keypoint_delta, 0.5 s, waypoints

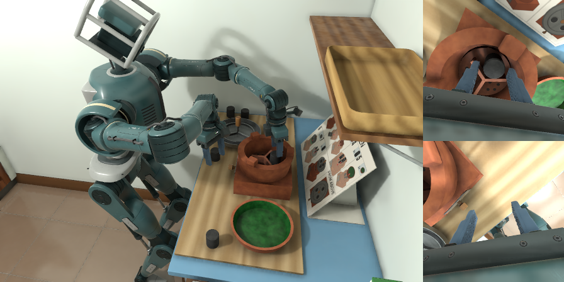R 2 702 815, 12 99 -11, -65 -1 -76, 62. L 231 709 865, 13 99 1, 14 0 -99, 49. Base. Camera 876, -1 61 79, 100 2 0

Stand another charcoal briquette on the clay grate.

R500540610500500500500500500 L520470588515500494485500514 B499500500
